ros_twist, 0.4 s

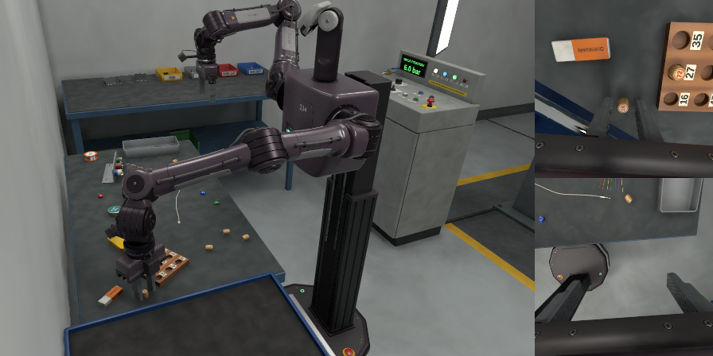R 283 -432 276, 0 0 -100, 0 -100 0, 110. L 665 233 21, 0 0 -100, -87 -50 0, 30. Base. Camera 757 1051 775, -39 -78 -48, -90 43 5

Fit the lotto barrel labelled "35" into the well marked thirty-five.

right_twist: {linear: {x: 0.000, y: 0.000, z: 0.000}, angular: {x: 0.00, y: 0.00, z: 0.00}}
right_gripper: {position: 0.110}
left_twist: {linear: {x: -0.026, y: -0.010, z: 0.081}, angular: {x: 0.00, y: 0.03, z: 0.12}}
left_gripper: {position: 0.034}
cmd_vel: {linear: {x: 0.000, y: 0.000}, angular: {z: 0.000}}
